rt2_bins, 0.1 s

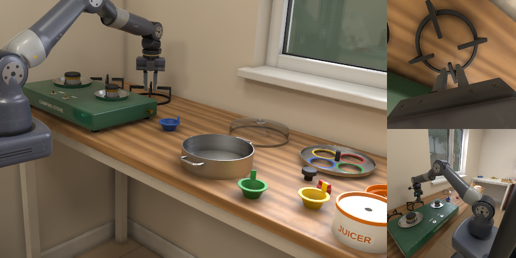R 671 111 912, 0 0 -100, 78 -63 0, 23. Base. Camera -388 -1279 1350, 65 69 -33, 74 -67 5

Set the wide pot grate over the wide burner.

0 128 128 125 128 128 128 201 128 128 128
